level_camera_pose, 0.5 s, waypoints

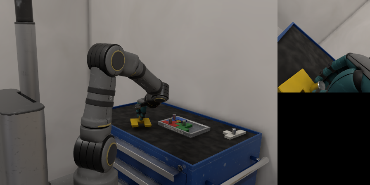R 19 383 1128, -11 95 29, -33 -31 89, 8, tips 13 28 104, 20 50 105, 5 48 105. Base. Camera 437, 1 24 97, 100 -3 0
R505596532489595529467469589008t500500500i500500500m500500500 B500500500

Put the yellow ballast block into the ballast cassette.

R504591532489595529467469589000t502517494i499493497m499493497
